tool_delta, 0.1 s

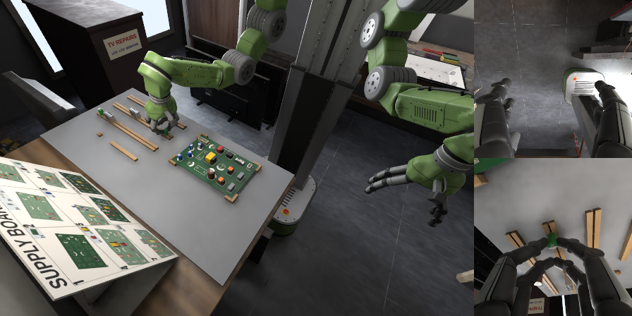R -235 529 585, -20 95 24, -76 0 -65, 9, tips 19 -13 146, 18 12 146, -18 6 146, -18 -4 146. L 438 461 273, 0 100 0, -82 0 57, 126, tips 18 74 147, 18 -74 147, -18 -74 147, -18 74 147. Base. Camera 579, 4 76 65, 100 -5 0

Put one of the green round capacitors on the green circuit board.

R500498488500500500491t500521489i500469482m500471481r500530480 L500500500 B500500500
